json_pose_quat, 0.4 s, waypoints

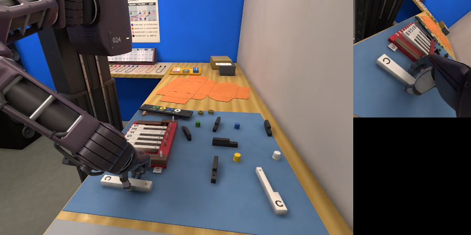R 344 -317 20, 0 0 -100, -21 98 0, 31, tips 12 18 104, 20 61 105, 5 61 105, -8 34 55, -18 32 50. Base. Camera 588 -589 374, -36 81 -46, 92 40 -2
{"arm": {"position": [0.344, -0.317, 0.020], "rotation": [0.001, -0.105, 0.994, 0.001], "gripper": 0.031, "thumb": [0.012, 0.018, 0.104], "index": [0.020, 0.061, 0.105], "middle": [0.005, 0.061, 0.105], "ring": [-0.008, 0.034, 0.055], "little": [-0.018, 0.032, 0.050]}, "base": [0.000, 0.000, 0.000]}

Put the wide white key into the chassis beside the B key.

{"arm": {"position": [0.343, -0.318, 0.019], "rotation": [-0.001, -0.100, 0.995, -0.003], "gripper": 0.016, "thumb": [0.013, 0.025, 0.104], "index": [0.020, 0.053, 0.105], "middle": [0.005, 0.053, 0.105], "ring": [-0.008, 0.033, 0.055], "little": [-0.018, 0.032, 0.049]}}
